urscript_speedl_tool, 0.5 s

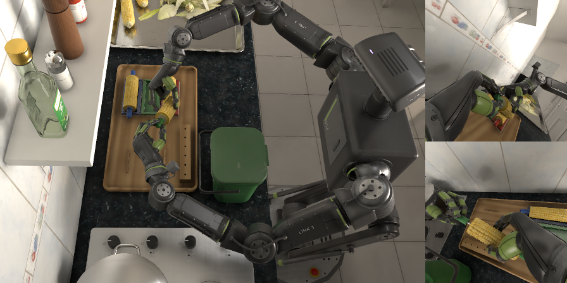R -66 1073 765, 36 60 -71, -90 41 -11, 39, tips 18 24 124, 23 79 125, 7 77 125, -10 43 56, -22 42 51. L -90 1024 666, 31 20 93, 87 33 -37, 7, tips 15 -34 124, 24 -54 125, 6 -57 125, -10 -43 56, -22 -41 51. Base. Camera 1227, 6 86 51, 100 -7 0

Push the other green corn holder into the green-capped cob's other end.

speedl(in_tool([0.000, 0.000, 0.000, 0.00, 0.00, 0.00]), a=5) # right
rq_move(191) # right
set_thumb([0.000, 0.000, 0.000]) # right
set_index([0.000, 0.000, 0.000]) # right
set_middle([0.000, 0.000, 0.000]) # right
set_ring([0.000, 0.000, 0.000]) # right
set_little([0.000, 0.000, 0.000]) # right
speedl(in_tool([0.001, -0.001, 0.002, 0.00, 0.00, 0.00]), a=5) # left
rq_move(255) # left
set_thumb([-0.004, 0.041, 0.016]) # left
set_index([0.005, -0.018, 0.008]) # left
set_middle([0.002, -0.022, 0.011]) # left
set_ring([0.000, 0.000, 0.000]) # left
set_little([0.000, 0.000, 0.000]) # left
set_base([0.000, 0.000, 0.000])
